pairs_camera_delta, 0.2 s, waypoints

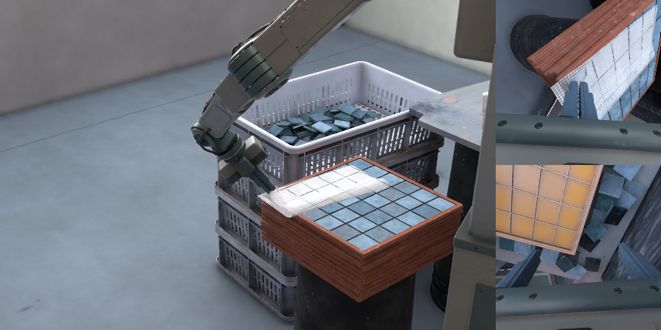R 1182 -13 1709, 0 89 46, 88 21 -41, 110. L 49 51 1946, 64 65 42, 76 -61 -21, 2. Camera 947, 0 -89 -46

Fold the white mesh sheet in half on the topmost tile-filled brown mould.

R: position x=+0 y=+0 z=+0 rotation rx=+0.1 ry=+0.0 rz=+0.0 | L: position x=-3 y=-1 z=+1 grip=+1
